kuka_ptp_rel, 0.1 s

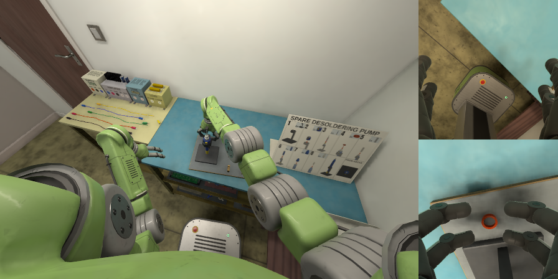R joints -28 53 23 4 152 95 -79, 614 90 39, 0 1 -100, -21 -98 -2, 33, tips 18 -25 131, 18 24 130, -18 24 131, -18 -24 130. L joints 35 -40 72 88 128 147 -144, 371 361 109, 18 -2 -98, 60 -79 13, 126, tips 18 74 147, 18 -74 147, -18 -74 147, -18 74 147. Torso joints 700. Base. Camera 105 13 736, 57 9 -82, 15 -99 0

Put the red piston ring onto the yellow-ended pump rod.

R: PTP_REL {A1 0.01, A2 -0.24, A3 0.03, A4 0.35, A5 -0.07, A6 0.16, A7 -0.08}
R: GRIP(33.4)
L: PTP_REL {A1 -0.08, A2 0.47, A3 -0.70, A4 0.32, A5 -0.17, A6 0.20, A7 -0.08}
